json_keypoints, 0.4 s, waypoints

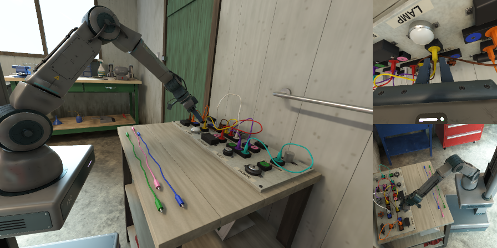R 665 264 79, 65 -10 -76, 15 99 0, 18. Base. Camera 386 -521 318, 24 92 -31, 97 -24 7
{"arm": {"points": [587.2, 275.6, 170.2, 661.9, 245.5, 79.2, 667.5, 282.8, 79.2]}, "base": [0.0, 0.0, 0.000]}

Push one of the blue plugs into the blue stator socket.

{"arm": {"points": [557.5, 273.3, 220.0, 613.4, 249.3, 114.8, 623.4, 285.5, 118.7]}, "base": [0.1, 0.0, 0.000]}
